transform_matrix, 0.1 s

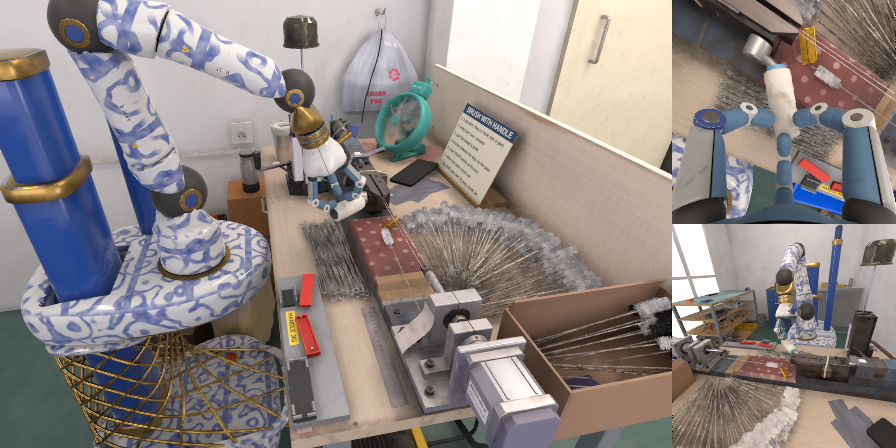R 389 -60 881, 34 8 -94, 1 -100 -8, 24, tips 0 -20 133, 17 10 133, -18 11 133. Camera 239 -818 1294, 15 84 -52, 98 -19 -1
matrix: 0.939 0.006 0.343 0.389 -0.022 -0.997 0.078 -0.060 0.342 -0.080 -0.936 0.881; gripper: 0.024; thumb: 0.000 -0.020 0.133; index: 0.017 0.010 0.133; middle: -0.018 0.011 0.133

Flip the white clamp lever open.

matrix: 0.938 0.008 0.347 0.390 -0.019 -0.997 0.076 -0.060 0.346 -0.078 -0.935 0.880; gripper: 0.029; index: 0.017 0.009 0.132; middle: -0.020 0.020 0.137
